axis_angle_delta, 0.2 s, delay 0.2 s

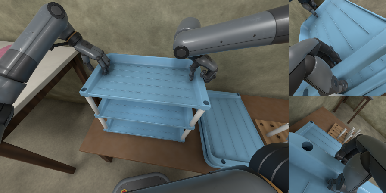R 472 -323 882, 2 -1 -100, -32 -95 1, 36, tips 16 16 123, 25 68 125, 6 68 125, -14 42 56. L 603 125 884, 2 -1 -100, 31 95 -1, 36, tips 16 -21 123, 26 -74 124, 6 -73 125, -15 -73 121. Base. Head -10 50. Camera 126 -14 1226, 63 -11 -77, -17 -98 0

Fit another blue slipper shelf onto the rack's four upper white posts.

right position: 0.0 0.0 0.5; rotation: -0.63 -0.60 0.49 0.1; gripper: 4.9; thumb: 0.1 -0.2 0.0; index: 0.1 1.0 0.0; middle: 0.0 1.1 0.0; ring: 0.0 -0.2 0.9
left position: 0.0 0.0 0.6; gripper: 5.1; thumb: 0.1 0.7 0.0; index: 0.1 -0.8 0.0; middle: 0.0 -0.6 0.0; ring: 0.0 -0.6 0.0
base: 0.0 0.0 0.0
